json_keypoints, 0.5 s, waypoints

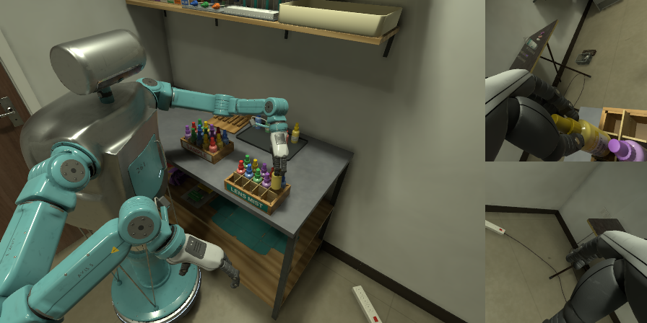R 439 -349 200, 0 0 -100, 100 0 0, 96, tips 15 -12 123, 21 106 124, 4 106 125. L 581 86 162, 4 -5 -100, -31 95 -6, 15, tips 15 -32 124, 23 -61 125, 5 -62 125. Base. Camera 548 -621 752, -10 78 -62, 99 14 1
{"right": {"points": [438.7, -348.7, 320.3, 380.6, -348.6, 200.4, 496.6, -348.4, 200.3], "thumb": [15.0, -12.0, 123.1], "index": [21.2, 105.6, 124.3], "middle": [4.0, 106.3, 125.3]}, "left": {"points": [576.0, 91.3, 281.6, 575.6, 102.4, 160.8, 586.6, 69.1, 162.8], "thumb": [15.2, -31.5, 123.5], "index": [23.5, -61.3, 125.3], "middle": [5.3, -61.9, 125.3]}, "base": [0.0, 0.0, 0.000]}

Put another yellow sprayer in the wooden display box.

{"right": {"points": [438.6, -348.7, 320.4, 380.5, -348.6, 200.5, 496.5, -348.4, 200.4]}, "left": {"points": [576.3, 91.3, 225.0, 578.2, 95.5, 104.6, 584.6, 76.0, 105.8], "thumb": [15.2, -50.5, 117.5], "index": [22.5, -50.3, 121.3], "middle": [5.3, -51.2, 120.9]}}
